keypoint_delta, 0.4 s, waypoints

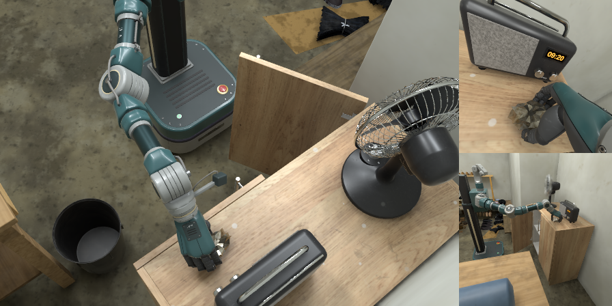R 13 1155 309, 26 96 0, 27 -7 -96, 56, tips 16 7 124, 21 78 125, 4 78 125, -13 75 122, -28 74 109. Camera 1973, 4 90 44, 100 -5 0

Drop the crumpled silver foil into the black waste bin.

R498475502503499485495500514t499507500i500495499m500498499r500499500l500500500
